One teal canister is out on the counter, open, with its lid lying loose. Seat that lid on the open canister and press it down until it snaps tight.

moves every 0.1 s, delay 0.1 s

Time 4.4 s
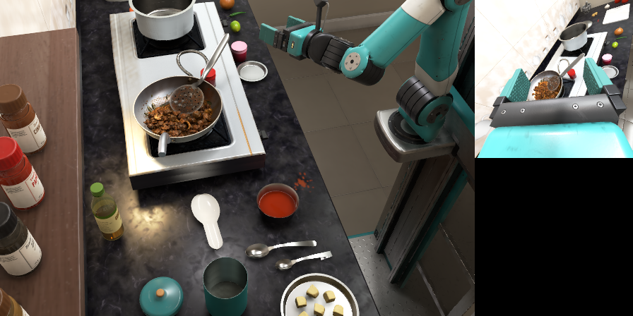C550 R527684511429509570569525568094e612633477

hold
R497503492500498499500
R493507479500494497500
R488511464500490496500
R486514455500487495500
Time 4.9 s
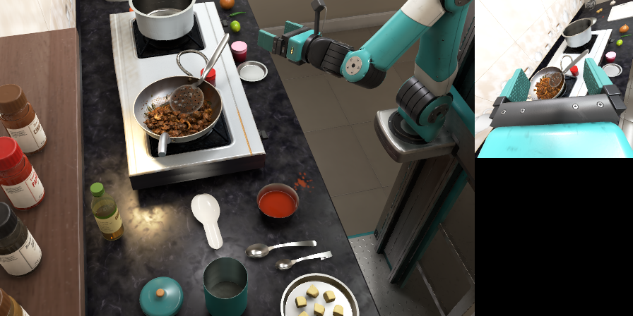C550 R525686505425511566566523571094e611633476

R483517449500485494500
R482517446500484493500
R481518446500485493500
R481518447500485494500
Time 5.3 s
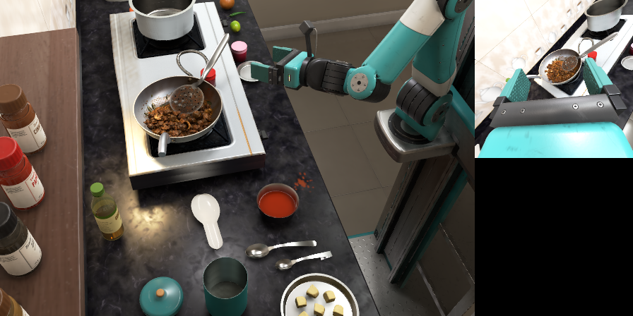C550 R518693484415518549552518584094e608634472

R479518447500484494500
R479518447500484493500
R478518447500484493500
R477518448500485494500
